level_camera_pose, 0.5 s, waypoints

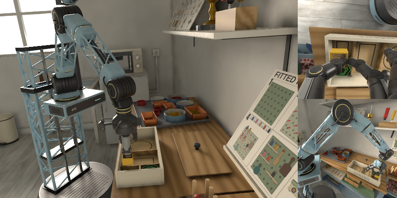R -115 480 817, 0 100 6, -6 -6 100, 0, tips 0 -12 175, 30 95 176, 0 9 177, -30 103 173. Camera 604, -2 30 95, 100 6 0
R471620454500600506494494600000t500500500i500500500m500500500r500500500

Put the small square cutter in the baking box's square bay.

R471629455500600502496498600000t500510496i500501500m500484493r500505497
